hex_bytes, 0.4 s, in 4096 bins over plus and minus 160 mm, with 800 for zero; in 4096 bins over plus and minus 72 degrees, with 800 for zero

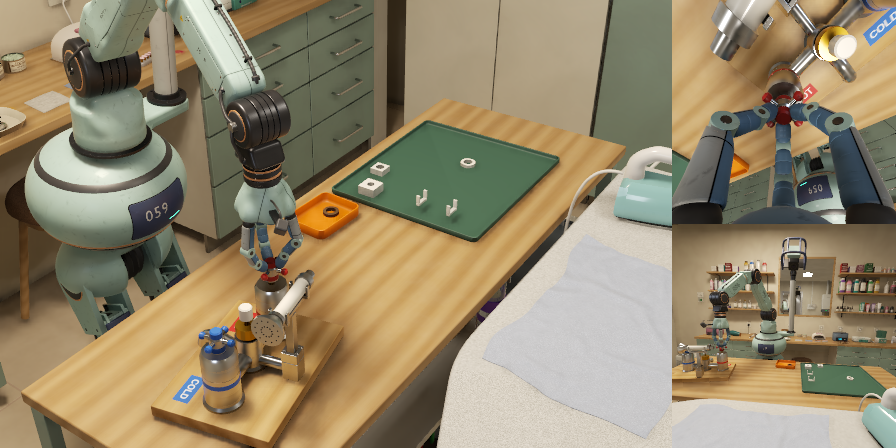R -127 823 1184, 0 100 0, -99 0 17, 13, tips 0 -16 147, 13 8 147, -11 6 147. Base. Camera 996, -1 54 84, 100 2 0

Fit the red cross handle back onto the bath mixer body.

80080185F800800800FFF80078782E88C86D84F78885083A800800800
